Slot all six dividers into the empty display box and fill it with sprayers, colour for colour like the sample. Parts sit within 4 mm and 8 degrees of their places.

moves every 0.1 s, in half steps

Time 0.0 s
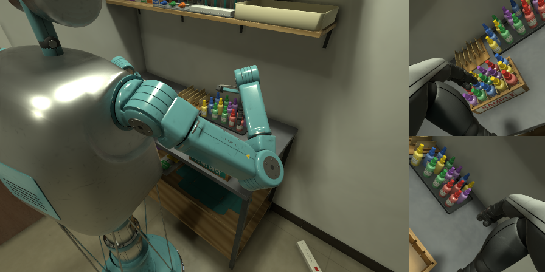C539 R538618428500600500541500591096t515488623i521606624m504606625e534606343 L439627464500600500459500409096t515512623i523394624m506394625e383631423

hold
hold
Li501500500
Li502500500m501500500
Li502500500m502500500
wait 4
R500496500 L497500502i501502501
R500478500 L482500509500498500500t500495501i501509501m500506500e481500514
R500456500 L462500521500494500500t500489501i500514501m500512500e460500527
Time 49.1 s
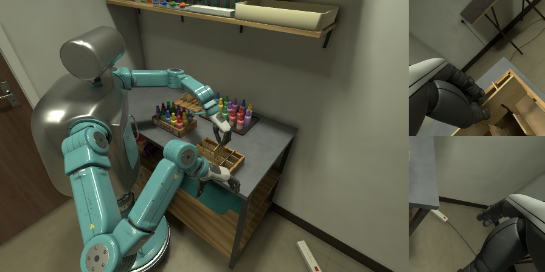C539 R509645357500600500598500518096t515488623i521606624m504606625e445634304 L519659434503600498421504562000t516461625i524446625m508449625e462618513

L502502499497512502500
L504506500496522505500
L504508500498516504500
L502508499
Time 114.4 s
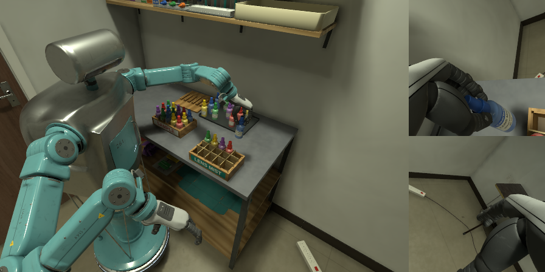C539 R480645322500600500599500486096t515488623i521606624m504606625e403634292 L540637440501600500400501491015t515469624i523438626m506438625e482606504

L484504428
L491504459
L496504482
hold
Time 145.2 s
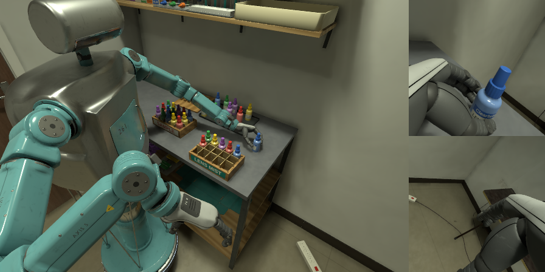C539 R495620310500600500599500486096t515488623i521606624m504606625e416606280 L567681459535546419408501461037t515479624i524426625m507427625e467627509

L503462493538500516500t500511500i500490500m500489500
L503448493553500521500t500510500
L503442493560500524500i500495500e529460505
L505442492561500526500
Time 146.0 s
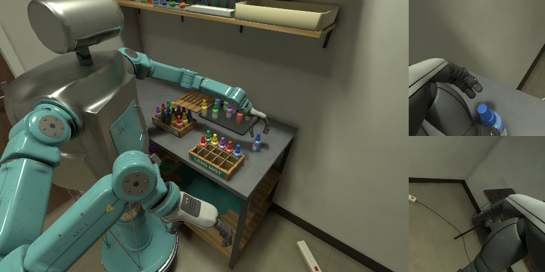C539 R495620310500600500599500486096t515488623i521606624m504606625e416606280 L567662458510597477408500461060t515491624i524416625m507416625e480614503

L502460492549500522500
L500476496530500514500
L500492500
L501500502503500501500
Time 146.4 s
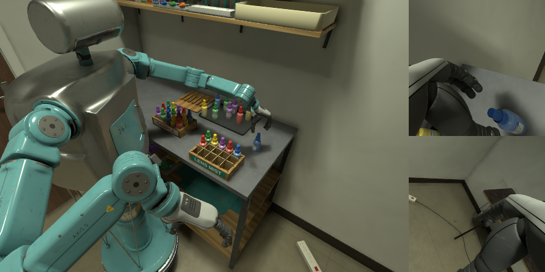C539 R495620310500600500599500486096t515488623i521606624m504606625e416606280 L567657458500600500408500460060t515491624i524416625m507416625e487608494

hold
hold
L497504499500518500500t500492500i500506500m499505500
L498508501500538500500t500487500i500511500m499511500
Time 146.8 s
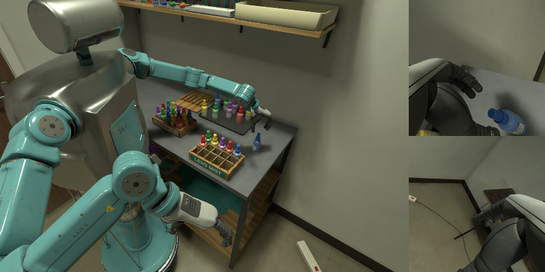C539 R495620310500600500599500486096t515488623i521606624m504606625e416606280 L567657458500600501406500465058t515489624i524417625m507417625e486608495

L499508503500548500500t500487500i500512500m500512500
L498508501498548501500t500490500i500511500m500511500e488494533
L500508500497546499500t500498500i500502500m500501500e490492530
L500506500499544498500t500502500i500501500m500501500
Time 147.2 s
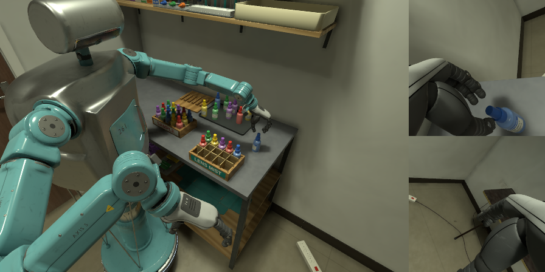C539 R495620310500600500599500486096t515488623i521606624m504606625e416606280 L567659458500600500400500499032t515476624i524430625m506430625e484608502

L500508500500542500500t500498500i500502500m500503500
L500508500500536500500t500495499i500504499m500504499
L501504502500522500500t500499500i500502500m500501500
Lt500498500i500501500m500501500
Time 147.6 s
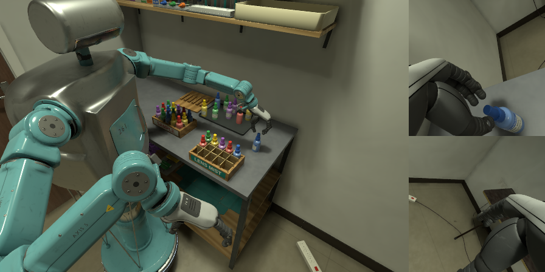C539 R495620310500600500599500486096t515488623i521606624m504606625e416606280 L567660458500600500403500523028t515474624i524432625m506432625e483607504

Lt500494499i499503500m500503500
Lt500499500i499500500m500500501
Lt500496499i500503499m500502499
L500516500t500503501i501499500m500499500
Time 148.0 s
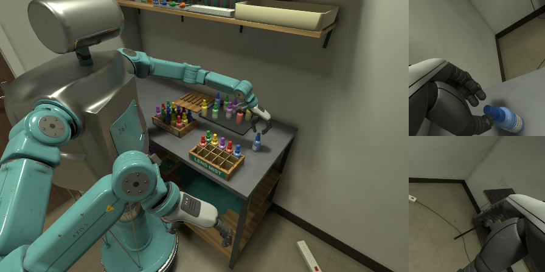C539 R495620310500600500599500486096t515488623i521606624m504606625e416606280 L567660458500600500403500524024t515472624i523433625m506433625e483607504

L500544500498500501500
L500556500i500498501
L500548500
L499530498
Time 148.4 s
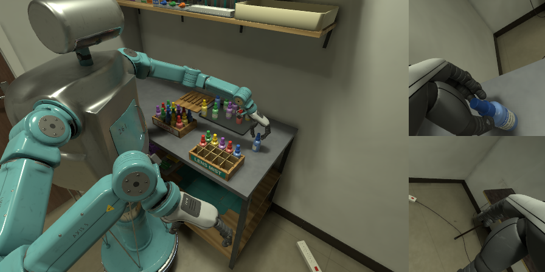C539 R495620310500600500599500486096t515488623i521606624m504606625e416606280 L567669458500600500403500524027t515474624i524432625m506432625e482611502

L499514498
L500504500
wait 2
Lt500496500i500503500m500502500
L500502500t500494500i500506500m500504500
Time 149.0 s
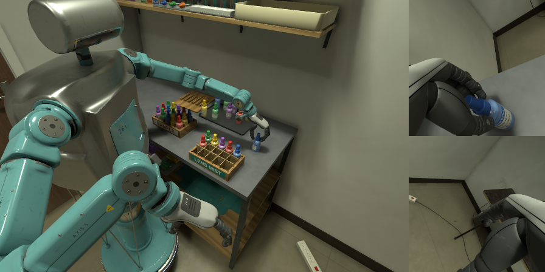C539 R495620310500600500599500486096t515488623i521606624m504606625e416606280 L567671458500600499403500524026t515474624i524433626m506433625e482612501

Lm500504500
Lt500495500i500506500m500504500
Lt500501500i500501500m500504501
Lt500498499i500502499m501500500
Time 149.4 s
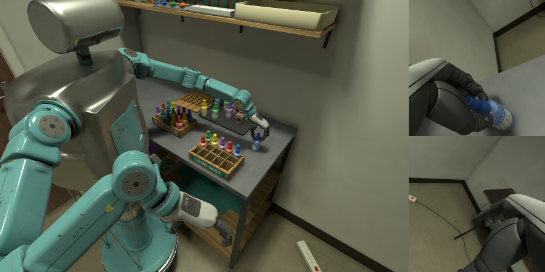C539 R495620310500600500599500486096t515488623i521606624m504606625e416606280 L567671458500600499403500524019t515470625i524437626m506437626e482612501

Lt501489497i499506498m500503498
L501498502t502482494i499509497m500505496
L501476502t502483495m499506497
L500448500
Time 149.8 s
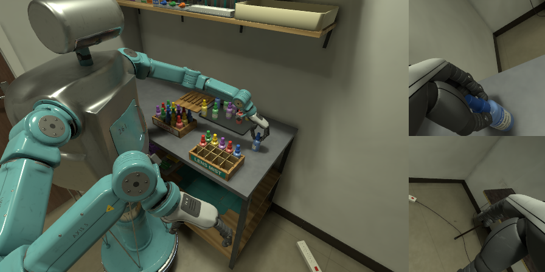C539 R495620310500600500599500486096t515488623i521606624m504606625e416606280 L567670458500600500403500524016t515468624i525438626m507437624e482612502

L493412497500502500500i498509497m499507498
L480390494500506500500t502483495i498510497e501452532
L456384490500516500500t502481494i498511497m500508497
L432398486500530500500t503479492i497512496m500509496
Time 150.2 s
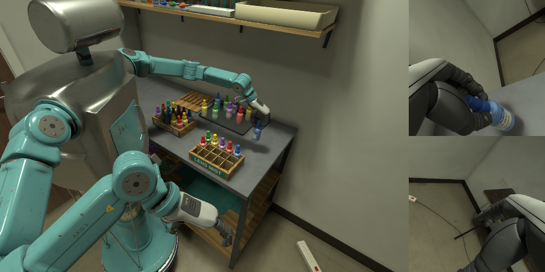C539 R495620310500600500599500486096t515488623i521606624m504606625e416605280 L563649457500600500404500529015t515468624i525438626m506437625e481603509

L407424480501546502500t503480493
L391448476501560502500m500508496
L383472474499570503500t503481494m500508497
L385488475499574503500
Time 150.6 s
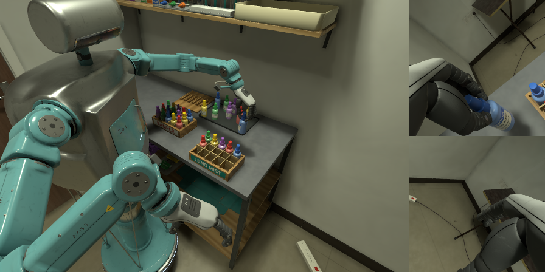C539 R495620310500600500599500486096t515488623i521606624m504606625e416606280 L541637452500600500423500564015t515468624i524438626m506438625e474599520

L384498473499574503500i498511496
L384502473498572501500t502481494
L387504474498562501500t502482494e477494524
L398504476499550503500m500507497
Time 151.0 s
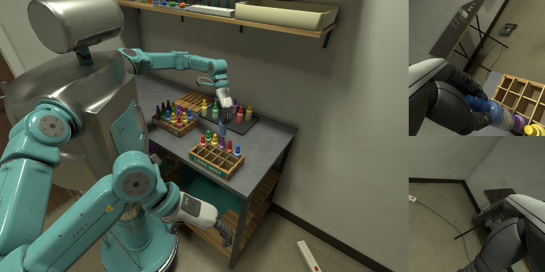C539 R495620310500600500599500486096t515488623i521606624m504606625e416606280 L518637447501600500463500593016t515468624i524438626m506438625e468598526

L426504483499534503500
L456506490499518503500
L481504495
hold
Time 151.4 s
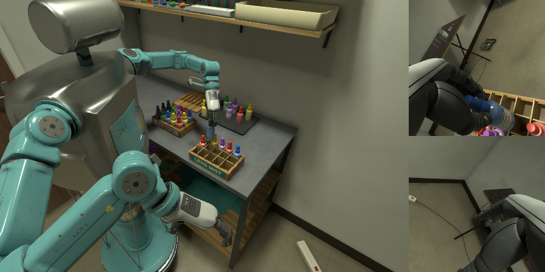C539 R495620310500600500599500486096t515488623i521606624m504606625e416606280 L507638444500600500478500598016t515468624i524438625m506437625e466598528

hold
hold
L501522502497502502500
L501544502494502501500
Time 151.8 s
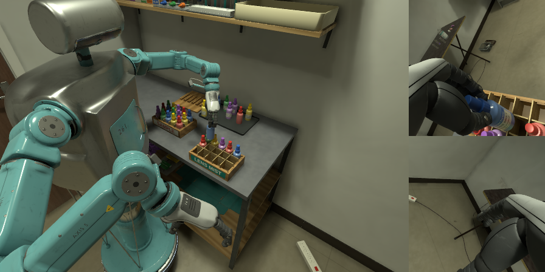C539 R495620310500600500599500486096t515488623i521606624m504606625e416606280 L507641444499600499479501598016t515468624i524438625m506437625e466599528

L501560502494500501500
L501564502
L501556502498500501500
L500546500
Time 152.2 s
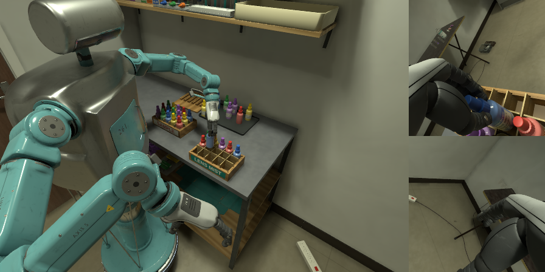C539 R495620310500600500599500486096t515488623i521606624m504606625e416606280 L507653444498600496478503598016t515468624i524438625m506437625e464604528

L500544500
L500546500
L500552500
L500556500
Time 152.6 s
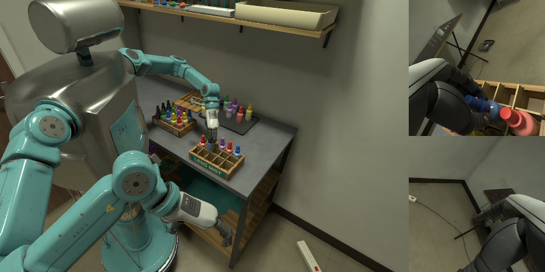C539 R495620310500600500599500486096t515488623i521606624m504606625e416606280 L507663444498600496479503598016t515468624i524438625m506437625e463607527

L500546500
L500530500
L500514500
hold
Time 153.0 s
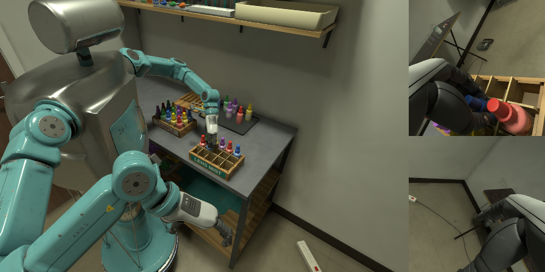C539 R495620310500600500599500486096t515488623i521606624m504606625e416606280 L507669444498600496478503598016t515468624i524438625m506437625e463610526

hold
L500498500t502486496i499508498m500506498
Lt501495499i500503499m500502499
L500496500t500501500i500499500m500499500
L500492500t500501500m500499500
